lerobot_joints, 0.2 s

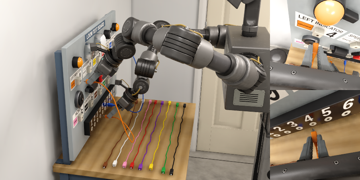R joints 97 -10 -119 82 -56 -31 8, 632 69 100, 67 11 -73, -3 -98 -17, 13. L joints 129 44 -117 105 -55 -5 -26, 653 284 355, 67 -15 -73, -3 -98 17, 13. Torso joints 735. Base. Camera 255 1610 890, 16 -91 -39, -99 -17 0
{"right_j1.pos": 97.2, "right_j2.pos": -10.2, "right_j3.pos": -118.8, "right_j4.pos": 81.7, "right_j5.pos": -56.1, "right_j6.pos": -31.3, "right_j7.pos": 7.6, "right_grip.pos": 12, "left_j1.pos": 128.6, "left_j2.pos": 43.5, "left_j3.pos": -116.6, "left_j4.pos": 104.8, "left_j5.pos": -54.8, "left_j6.pos": -5.3, "left_j7.pos": -26.0, "left_grip.pos": 12, "t1.pos": 735.4, "forward.pos": 0.0, "left.pos": 0.0, "turn_left.pos": 0.0}

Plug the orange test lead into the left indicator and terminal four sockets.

{"right_j1.pos": 96.8, "right_j2.pos": -10.1, "right_j3.pos": -119.3, "right_j4.pos": 77.6, "right_j5.pos": -53.6, "right_j6.pos": -29.4, "right_j7.pos": 3.7, "right_grip.pos": 0, "left_j1.pos": 127.0, "left_j2.pos": 41.8, "left_j3.pos": -116.5, "left_j4.pos": 100.3, "left_j5.pos": -53.8, "left_j6.pos": -4.3, "left_j7.pos": -28.2, "left_grip.pos": 0, "t1.pos": 735.4, "forward.pos": -0.1, "left.pos": 0.0, "turn_left.pos": 0.0}
